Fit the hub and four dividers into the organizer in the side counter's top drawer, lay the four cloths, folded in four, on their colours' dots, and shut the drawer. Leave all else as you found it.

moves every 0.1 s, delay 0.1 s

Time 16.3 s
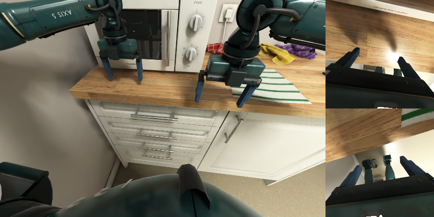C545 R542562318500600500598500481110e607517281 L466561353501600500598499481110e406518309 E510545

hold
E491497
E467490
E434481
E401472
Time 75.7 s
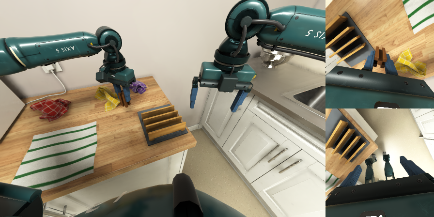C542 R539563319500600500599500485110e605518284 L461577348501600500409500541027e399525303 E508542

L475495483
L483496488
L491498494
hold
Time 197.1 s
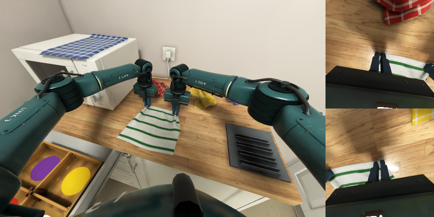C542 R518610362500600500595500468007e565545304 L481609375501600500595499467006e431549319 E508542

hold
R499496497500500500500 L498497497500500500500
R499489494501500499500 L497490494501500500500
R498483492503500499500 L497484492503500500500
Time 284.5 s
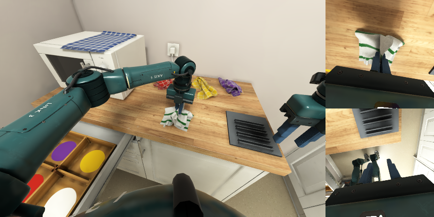C542 R583571294501600499597499476040e634532243 L520599352500600500593500463003e452545320 E508542

hold
hold
L500501500
hold
L500501500
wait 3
L500494499500499500500
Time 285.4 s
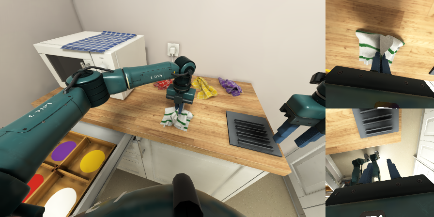C542 R583571294501600499597499476040e634532243 L520599352500600500593500463003e452546320 E508542

L499487498500497500500
L498480498500495500500
L497476497500494500500
L497474497500493500500
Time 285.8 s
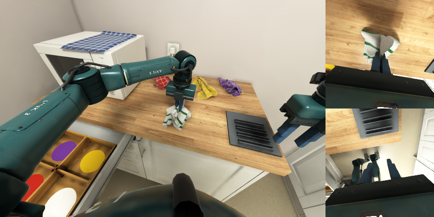C542 R583571294501600499597499476040e634532243 L519591351500600500595500469003e450542320 E508542

L497473496500493500500
L497473497500493501500
L498474497500493500500
L498479497500494500500
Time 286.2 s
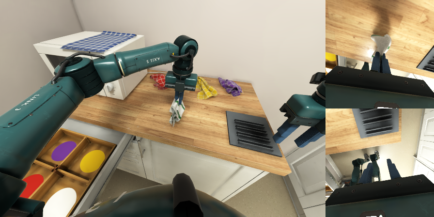C542 R583571294501600499597499476040e634532243 L518580349500600500598500479003e450536320 E508542

L498486498500496500500
L499493499
hold
hold
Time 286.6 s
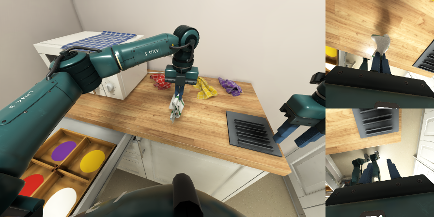C542 R583571294501600499597499476040e634532243 L518576349500600500598500482003e449534320 E508542

hold
hold
hold
hold
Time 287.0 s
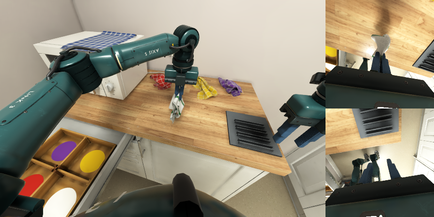C542 R583571294501600499597499476040e634532243 L518576349500600500598500482003e449534320 E508542

hold
hold
hold
hold
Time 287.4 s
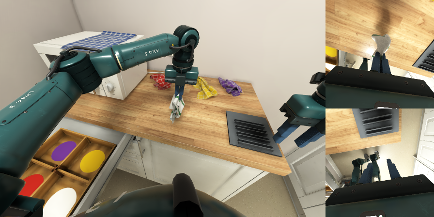C542 R583571294501600499597499476040e634532243 L518576349500600500598500482003e449534320 E508542

hold
hold
hold
hold
hold
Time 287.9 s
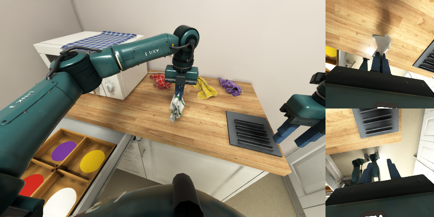C542 R583571294501600499597499476040e634532243 L518576349500600500598500482003e449535320 E508542

B500500501
B501498507
B503494520
B505489535
B507486548
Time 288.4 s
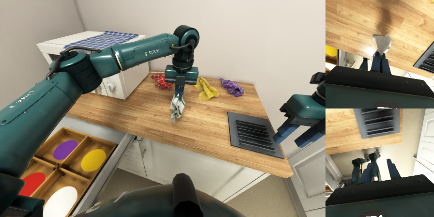C542 R583570294501600499597499476040e634532245 L518576349500600500598500482003e448535319 E508542

B509483559
B511480568
B512478573
B512478575
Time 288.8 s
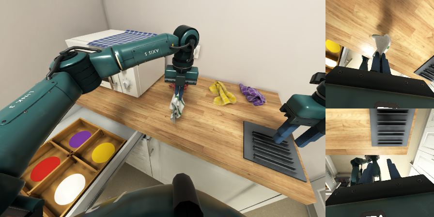C542 R583570294501600499597499476040e635532247 L518576349500600500598500482003e448534319 E508542

B511479574
B511480570
B510481564
B508485552
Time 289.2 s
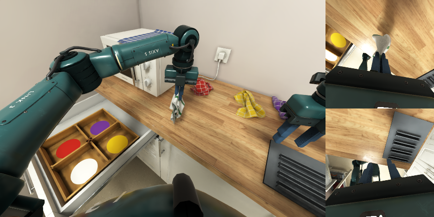C542 R583570294501600499597499476040e634532246 L518576349500600500598500482003e448535319 E508542

B506488540
B504492528
B502496513
hold
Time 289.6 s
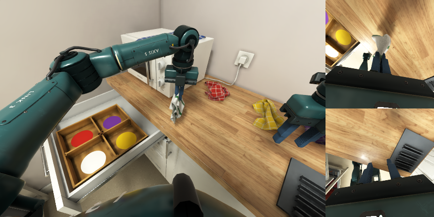C542 R583571294501600499597499476040e634532242 L518576349500600500598500482003e449534320 E508542

hold
hold
hold
hold
